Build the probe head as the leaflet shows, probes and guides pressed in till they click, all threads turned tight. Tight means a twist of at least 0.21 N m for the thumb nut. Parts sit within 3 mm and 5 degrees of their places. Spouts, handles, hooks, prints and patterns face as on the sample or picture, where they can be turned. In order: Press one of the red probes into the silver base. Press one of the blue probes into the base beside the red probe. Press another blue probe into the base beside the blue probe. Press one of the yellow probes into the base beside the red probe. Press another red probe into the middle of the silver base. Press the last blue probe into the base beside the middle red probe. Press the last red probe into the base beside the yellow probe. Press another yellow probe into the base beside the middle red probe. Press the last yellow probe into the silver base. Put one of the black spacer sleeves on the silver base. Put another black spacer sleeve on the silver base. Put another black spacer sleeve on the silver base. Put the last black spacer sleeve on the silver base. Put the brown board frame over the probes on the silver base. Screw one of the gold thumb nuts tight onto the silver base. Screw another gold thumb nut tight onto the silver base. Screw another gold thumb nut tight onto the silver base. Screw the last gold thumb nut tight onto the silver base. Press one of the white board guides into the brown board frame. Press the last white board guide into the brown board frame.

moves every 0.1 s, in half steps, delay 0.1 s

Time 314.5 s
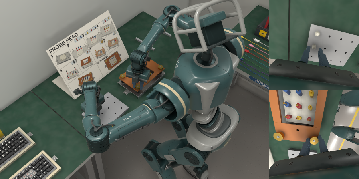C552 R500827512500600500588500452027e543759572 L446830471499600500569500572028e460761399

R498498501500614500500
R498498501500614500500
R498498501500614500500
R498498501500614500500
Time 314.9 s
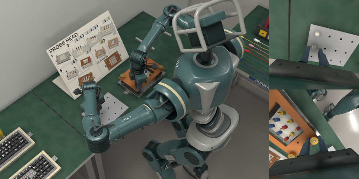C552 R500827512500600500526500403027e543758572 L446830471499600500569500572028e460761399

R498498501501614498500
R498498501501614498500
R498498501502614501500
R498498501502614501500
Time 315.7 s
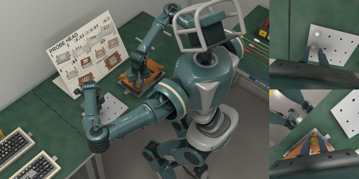C552 R499827512500600500401500489027e543754571 L446830471499600500569500572028e460761399

R499498502501568498500
R499498502500528500500
hold
hold
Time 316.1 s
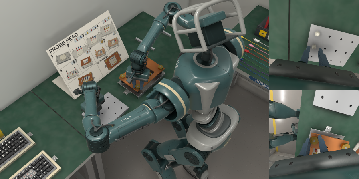C552 R499827512500600500404500529027e543753571 L446830471499600500569500572028e460761399

R499498502500492500510
R499498502500480500506
R500498500500442500500
R501500498500406500500
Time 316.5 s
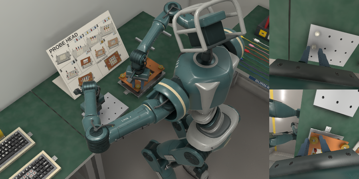C552 R499827512500600500403500523033e543753571 L446830471499600500569500572028e460760399

R500500500500386500500
R500500500500384500500
R500500500500382500500
R500500500499384502500
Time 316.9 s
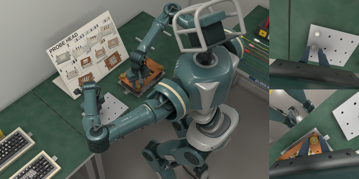C552 R499827512500600500412500452033e543755571 L446830471499600500569500572028e460761399

R498500499499382502500
R500500500499382502500
R500500500500382500500
R500500500500380500500
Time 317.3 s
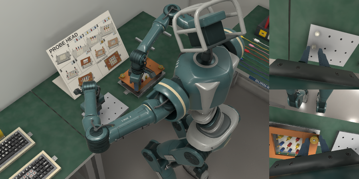C552 R499827512500600500476500403033e543757572 L446830471499600500569500572028e460761399

R500500500500384500500
R500500500499382502500e500502500
R500500500499382502500
R500500500500384500500
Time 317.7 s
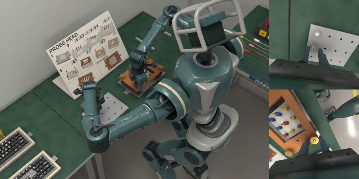C552 R499827512500600500557500418033e543758572 L446830471499600500569500572028e460761399

R501500498500384500500
R500500500500384500500
R500500500500382500500
R500500500500382500500
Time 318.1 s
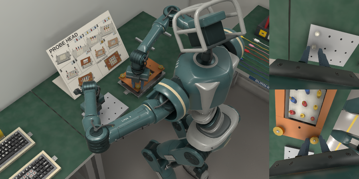C552 R499827512500600500599500486033e543759572 L446830471499600500569500572028e460761399

R500500500500382500500
R500500500500384500500
R500500500500384500500e500500500
R500500500498382499500
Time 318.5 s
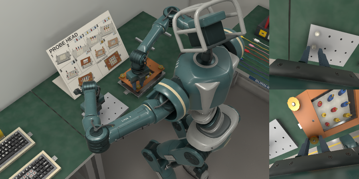C552 R499827512500600500577500564033e543760572 L446830471499600500569500572028e460761399

R500500500500382500500
R500500500499382502500
R500500500499382502500
R500500500500390500467
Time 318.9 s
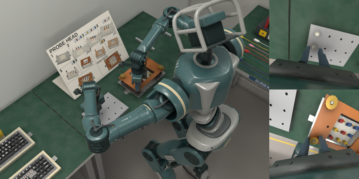C552 R499827512500600500504500600033e543761572 L446830471499600500569500572028e460761399

R500500500500432500500
R499500502500480500500
R499500502500524500500
R499500502500550500500
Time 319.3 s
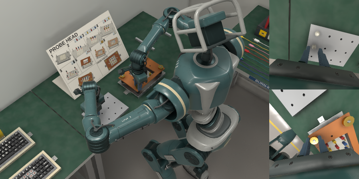C552 R499827512500600500455500589026e543762572 L446830471499600500569500572028e460761399

R499500502501578498500
R499500502501600498500e499490498
R499500502501610498500
R499500502500612500500
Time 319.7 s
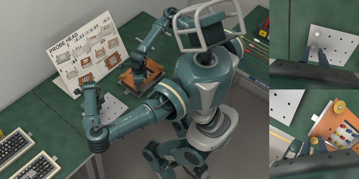C552 R499827512500600500504500600025e543761572 L446830471499600500569500572028e460761399

R499500502500612500500
R499500502501612498500
R499500502501612498500
R499500502501614498500
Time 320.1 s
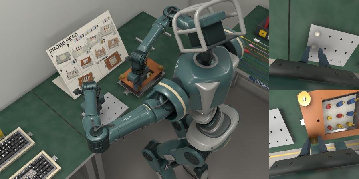C552 R499827512500600499573501568025e543760572 L446830471499600500569500572028e460761399

R499500502502612499500
R499500502502612499500
R499500502501614498500
R498500501500612500500
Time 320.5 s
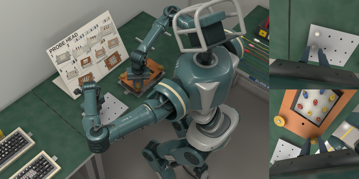C552 R499827512500600500600500495025e543759572 L446830471499600500569500572028e460761399

R498500501501612498500
R498500501501612498500
R498500501500612500500
R498500501500612500500
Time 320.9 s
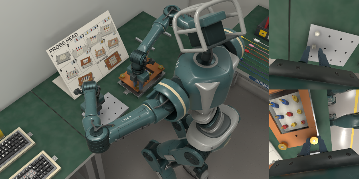C552 R500827512500600500558500418025e543758572 L446830471499600500569500572028e460761399

R498500501500610500500
R498500501500612500500
R498500501501612498500
R498498501501612498500
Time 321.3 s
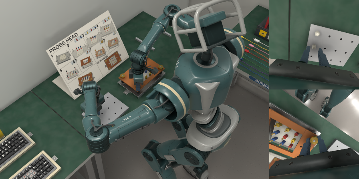C552 R500827512500600500483500402025e543757572 L446830471499600500569500572028e460761399

R498498501500612500500
R498498501502614501500
R499498502502610501500
R499498502500602500500e499484496
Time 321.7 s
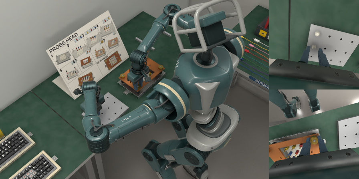C552 R500827512500600500418500443025e543756571 L446830471499600500569500572028e460761399

R499498502501568498500
R499498502501528498500
hold
hold
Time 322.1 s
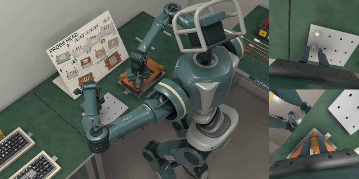C552 R499827512500600500402500480025e543754571 L446830471499600500569500572028e460761399

R499498502500534500500
R499498502500562500500
R499498502500550500500
hold
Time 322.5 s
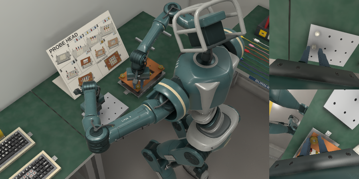C552 R499827512500600500400500505025e543753571 L446830471499600500569500572028e460761399

hold
hold
R500498500501504498511
hold
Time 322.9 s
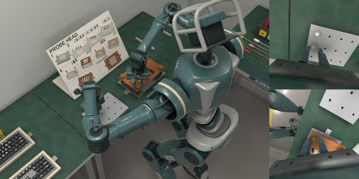C552 R499827512500600500400500508025e543753571 L446830471499600500569500572028e460761399

hold
hold
R500494500
R500478500
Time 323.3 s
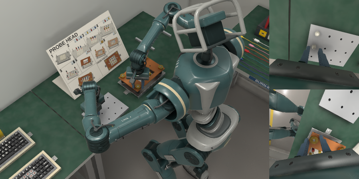C552 R499826512501600500400501510036e543753571 L446830471499600500569500572028e460761399

R509464511
R527456529
R550462550500500500540
R567474568502500501540
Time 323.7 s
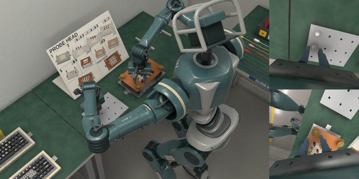C552 R503819516500600500400500510036e546750573 L446830471500600500569500572028e460761399

R578484580500500500540
R580492582
R580494582
R581496585
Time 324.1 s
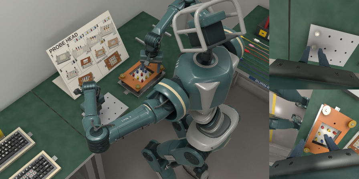C552 R518816532500600499400500510071e563747588 L446830471500600500569500572028e460761399

R581496585
R581496585
R582494583e632504527
R581494585502500499500
